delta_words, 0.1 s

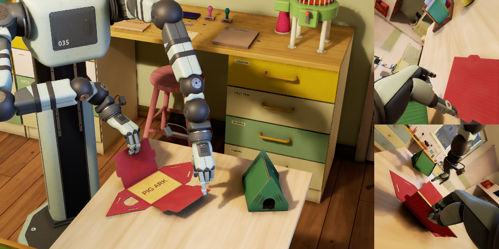R -147 958 1468, 21 96 -18, 71 -27 -64, 0, tips 13 29 105, 19 42 105, 3 42 103, -10 41 103. L 43 976 1327, 0 100 1, -24 -1 97, 56, tips 13 7 104, 12 -86 105, 5 -37 62, -8 -34 55. Base. Camera 1046, 0 51 86, 100 -1 0

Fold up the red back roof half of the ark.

R left 1 up 3 close 1t500500499i500501500m500502500r500502500 L left 1 down 4 tipaway 0 close 1t500500500i500500500m500500500r500500500
